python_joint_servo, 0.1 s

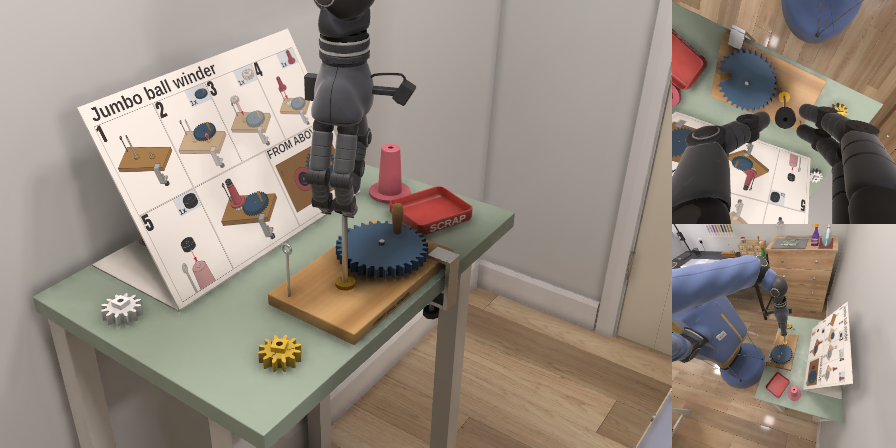R joints 148 15 -114 109 -63 50 67, 590 50 168, 0 1 -100, -47 88 1, 36, tips 0 -30 176, 15 29 178, -15 29 178. Torso joints 318. Base. Camera -43 681 651, 62 -60 -51, -70 -71 -1
arm.servo_j([2.584, 0.264, -1.985, 1.906, -1.108, 0.877, 1.163])
arm.gripper.move(0.036)
arm.move_thumb(0.000, -0.030, 0.176)
arm.move_index(0.015, 0.029, 0.178)
arm.move_middle(-0.015, 0.029, 0.178)
torso.move(0.318)
base.move(0.000, 0.000, 0.000)

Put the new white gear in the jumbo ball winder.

arm.servo_j([2.574, 0.266, -1.984, 1.915, -1.106, 0.868, 1.168])
arm.gripper.move(0.032)
arm.move_thumb(0.000, -0.029, 0.176)
arm.move_index(0.015, 0.028, 0.178)
arm.move_middle(-0.015, 0.028, 0.178)
base.move(0.000, 0.000, -0.001)
